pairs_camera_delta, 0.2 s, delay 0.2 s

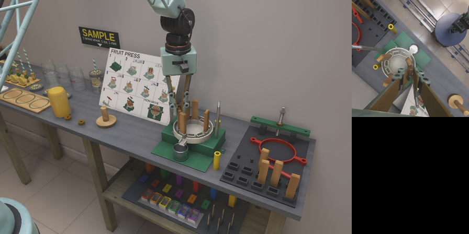R 12 -33 1068, 2 83 55, -99 9 -10, 20. Camera 737, -2 -83 -56

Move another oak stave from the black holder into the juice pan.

position x=+1 y=-19 z=-15 grip=-1
